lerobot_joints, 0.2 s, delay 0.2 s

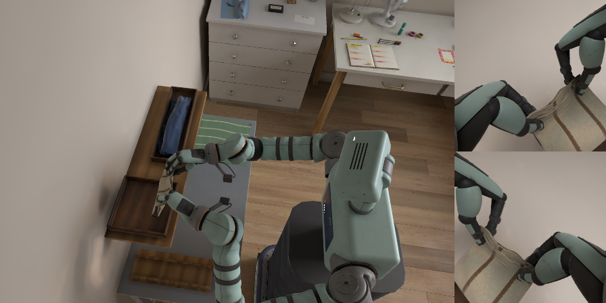R joints 73 19 -18 107 39 -93 67, 596 -14 1264, 68 32 -66, 66 11 74, 0, tips 12 28 106, 15 42 105, 3 41 106. L joints 72 35 -19 110 49 -85 68, 597 70 1266, 67 -34 -66, -66 13 -74, 0, tips 12 -27 105, 16 -40 104, 2 -39 106. Torso joints 245. Base. Camera 409 457 2111, 3 -55 -83, -99 -11 4
{"right_j1.pos": 73.3, "right_j2.pos": 19.3, "right_j3.pos": -17.6, "right_j4.pos": 106.9, "right_j5.pos": 38.9, "right_j6.pos": -93.1, "right_j7.pos": 67.1, "right_grip.pos": 1, "right_thumb_x.pos": 11.9, "right_thumb_y.pos": 28.2, "right_thumb_z.pos": 105.8, "right_index_x.pos": 15.4, "right_index_y.pos": 41.9, "right_index_z.pos": 105.3, "right_middle_x.pos": 2.9, "right_middle_y.pos": 40.6, "right_middle_z.pos": 106.5, "left_j1.pos": 71.6, "left_j2.pos": 34.8, "left_j3.pos": -18.9, "left_j4.pos": 110.3, "left_j5.pos": 49.3, "left_j6.pos": -85.3, "left_j7.pos": 68.2, "left_grip.pos": 0, "left_thumb_x.pos": 11.9, "left_thumb_y.pos": -26.8, "left_thumb_z.pos": 105.3, "left_index_x.pos": 16.2, "left_index_y.pos": -39.5, "left_index_z.pos": 104.5, "left_middle_x.pos": 1.8, "left_middle_y.pos": -39.5, "left_middle_z.pos": 106.2, "t1.pos": 245.2, "forward.pos": 0.0, "left.pos": 0.0, "turn_left.pos": 0.0}

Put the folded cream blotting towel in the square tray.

{"right_j1.pos": 73.0, "right_j2.pos": 20.1, "right_j3.pos": -18.3, "right_j4.pos": 102.6, "right_j5.pos": 36.7, "right_j6.pos": -86.8, "right_j7.pos": 64.5, "right_grip.pos": 0, "right_thumb_x.pos": 14.8, "right_thumb_y.pos": 50.7, "right_thumb_z.pos": 97.7, "right_index_x.pos": 16.3, "right_index_y.pos": 30.1, "right_index_z.pos": 100.6, "right_middle_x.pos": 3.9, "right_middle_y.pos": 32.5, "right_middle_z.pos": 102.3, "left_j1.pos": 71.3, "left_j2.pos": 34.1, "left_j3.pos": -19.8, "left_j4.pos": 105.8, "left_j5.pos": 46.6, "left_j6.pos": -79.8, "left_j7.pos": 64.9, "left_grip.pos": 0, "left_thumb_x.pos": 14.4, "left_thumb_y.pos": -49.0, "left_thumb_z.pos": 97.3, "left_index_x.pos": 16.4, "left_index_y.pos": -28.4, "left_index_z.pos": 99.6, "left_middle_x.pos": 3.8, "left_middle_y.pos": -32.5, "left_middle_z.pos": 102.0, "t1.pos": 245.2, "forward.pos": 0.2, "left.pos": 0.0, "turn_left.pos": 0.0}
